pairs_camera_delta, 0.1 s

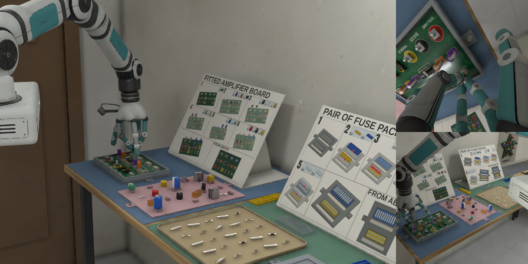R -215 45 2078, 3 98 21, 85 -14 51, 2, tips 0 -8 146, 89 -29 145, 5 7 148, -6 8 147, -89 -29 145. Base. Camera 650, 0 -96 -27

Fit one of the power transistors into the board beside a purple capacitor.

position x=+1 y=+6 z=+1 rotation rx=-0.1 ry=-0.5 rz=-0.1 grip=+4 thumb thumb_x=+0 thumb_y=+20 thumb_z=-13 index index_x=+0 index_y=+0 index_z=+0 middle middle_x=-13 middle_y=-17 middle_z=-15 ring ring_x=+12 ring_y=-14 ring_z=-12 little little_x=+0 little_y=+0 little_z=+0 | base forward=+0 left=+0 turn_left=+0.0
